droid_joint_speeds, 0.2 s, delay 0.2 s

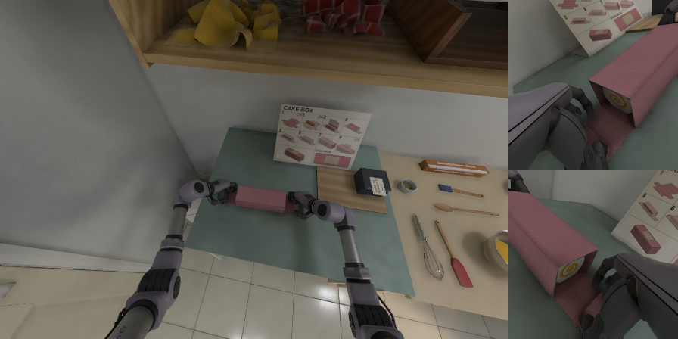R joints 9 15 82 -141 59 163, 522 -187 4, -5 24 -97, 97 23 1, 25, tips 15 18 111, 23 72 110, 5 44 74, -11 40 66, -27 38 60. L joints 24 7 61 -138 63 139, 575 123 5, -12 -23 -97, -84 54 -2, 23, tips 17 -21 108, 23 -76 112, 5 -44 74, -11 -40 66, -27 -37 60. Torso joints 566. Base. Head 0 57. Camera 230 0 786, 54 0 -84, 0 -100 0

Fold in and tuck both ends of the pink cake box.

[-0.13, 0.05, 0.17, -0.02, -0.13, -0.41, 0.74, 0.000, 0.007, -0.009, 0.000, 0.000, 0.000, 0.000, 0.000, 0.000, 0.000, 0.000, 0.000, 0.000, 0.000, 0.000, -0.16, 0.05, 0.23, 0.03, -0.12, -0.41, 0.77, 0.000, 0.000, 0.000, 0.000, 0.000, 0.000, 0.000, 0.000, 0.000, 0.000, 0.000, 0.000, 0.000, 0.000, 0.000, 0.000, 0.000, 0.000, 0.00, 0.00, 0.00]
